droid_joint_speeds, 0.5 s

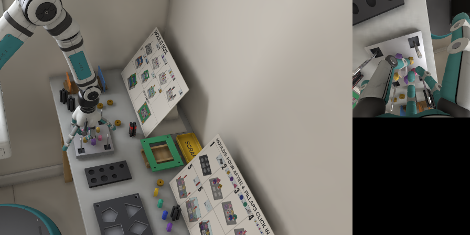R joints -13 39 125 8 19 -102, 437 98 68, -6 3 -100, -29 96 5, 21, tips 0 -19 147, 108 -35 133, 11 15 147, -11 15 146, -109 -36 133. Torso joints 780. Base. Camera 204 -952 1335, 36 60 -72, 92 -36 15

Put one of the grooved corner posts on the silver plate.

[0.00, -0.03, 0.01, -0.01, 0.02, 0.01, 0.86, 0.000, 0.000, 0.000, 0.005, -0.001, -0.006, 0.000, 0.000, 0.000, 0.000, 0.000, 0.000, -0.006, -0.001, -0.004, 0.000, 0.000, 0.000, 0.000]
